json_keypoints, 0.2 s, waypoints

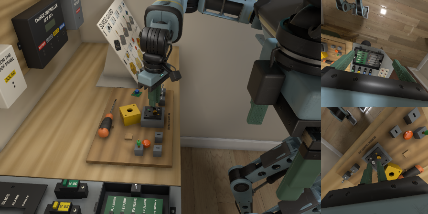R 483 -86 93, 0 0 -100, 53 85 0, 15. L 327 350 351, 0 0 -100, 0 100 0, 110. Base. Camera 467 561 578, -1 -79 -62, -100 -1 2
{"right": {"points": [482.7, -86.4, 213.0, 473.8, -101.1, 93.0, 492.3, -71.7, 93.0]}, "left": {"points": [327.1, 350.2, 471.4, 327.1, 415.2, 351.4, 327.1, 285.2, 351.4]}, "base": [0.0, 0.0, 0.000]}

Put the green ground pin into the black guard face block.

{"right": {"points": [490.0, -57.5, 235.8, 481.8, -72.6, 115.8, 500.1, -43.2, 115.9]}, "left": {"points": [327.3, 350.5, 471.2, 327.2, 415.5, 351.2, 327.2, 285.5, 351.2]}, "base": [-0.6, -0.2, 0.000]}
